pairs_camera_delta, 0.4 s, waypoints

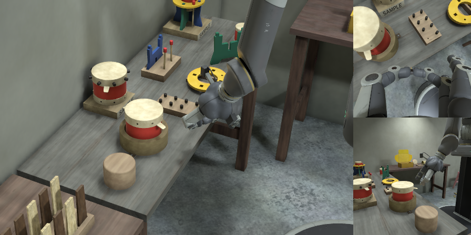R 66 15 1606, -35 43 83, 84 -25 49, 3, tips 0 -15 156, 30 96 176, 0 11 159, -30 95 176. Camera 1021, 3 -81 -58

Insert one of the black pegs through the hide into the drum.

position x=-28 y=+19 z=-51 rotation rx=+19.5 ry=-4.1 rz=+11.9 grip=-3 thumb thumb_x=+0 thumb_y=+10 thumb_z=-5 index index_x=+0 index_y=-1 index_z=+0 middle middle_x=+0 middle_y=-19 middle_z=-11 ring ring_x=+0 ring_y=+0 ring_z=+0
